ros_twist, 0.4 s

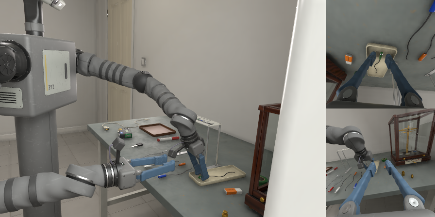R 558 -202 160, 81 59 0, 59 -81 0, 30. L 682 13 28, 34 20 -92, -51 86 0, 30. Camera 614 -864 475, -11 97 -21, 99 12 5

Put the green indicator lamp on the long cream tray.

right_twist: {linear: {x: 0.000, y: 0.000, z: 0.000}, angular: {x: 0.00, y: 0.00, z: 0.00}}
right_gripper: {position: 0.030}
left_twist: {linear: {x: -0.060, y: -0.036, z: 0.161}, angular: {x: 0.00, y: 0.00, z: 0.00}}
left_gripper: {position: 0.030}
